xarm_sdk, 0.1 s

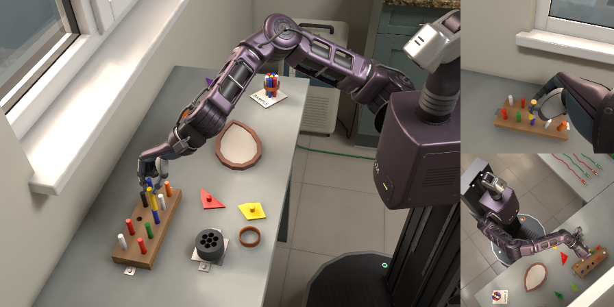R 640 23 158, 25 45 -86, 87 -49 0, 2, tips 13 29 104, 13 50 105, 5 37 56, -8 35 49, -18 34 45. Base. Camera 477 672 874, -1 -72 -70, -100 7 -5
arm.set_servo_cartesian([640.0, 22.9, 158.2, 180.0, -31.1, 60.7])
arm.set_gripper_position(19)
arm.move_thumb(12.6, 29.1, 103.6)
arm.move_index(13.1, 50.4, 104.8)
arm.move_middle(5.5, 36.6, 56.2)
arm.move_ring(-8.1, 34.9, 49.4)
arm.move_little(-17.9, 33.9, 45.0)
base.move(0.0, 0.0, 0.0)

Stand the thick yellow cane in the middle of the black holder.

arm.set_servo_cartesian([592.2, 48.2, 158.7, 180.1, -31.0, 60.7])
arm.set_gripper_position(0)
arm.move_thumb(12.8, 32.9, 102.7)
arm.move_index(13.2, 47.0, 103.8)
arm.move_middle(5.4, 36.5, 56.4)
arm.move_ring(-8.2, 35.1, 49.2)
arm.move_little(-17.1, 34.2, 45.5)
base.move(-0.2, -0.2, 0.0)
